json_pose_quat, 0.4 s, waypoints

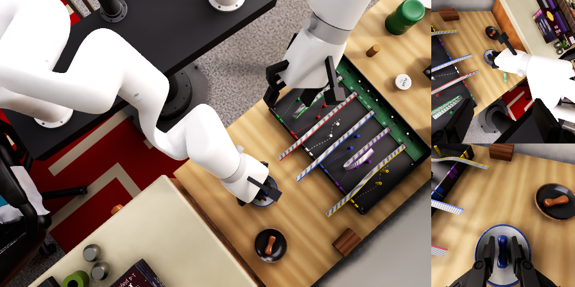R 622 39 35, 60 25 -76, 39 -92 0, 26. L 483 174 247, 33 -58 -74, -41 -80 44, 89. Camera 537 -49 928, -9 7 -99, 57 82 0
{"right": {"position": [0.622, 0.039, 0.035], "rotation": [0.068, -0.919, -0.186, -0.340], "gripper": 0.026}, "left": {"position": [0.483, 0.174, 0.247], "rotation": [0.279, 0.920, -0.154, 0.226], "gripper": 0.089}}

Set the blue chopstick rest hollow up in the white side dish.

{"right": {"position": [0.620, 0.039, 0.043], "gripper": 0.036}}
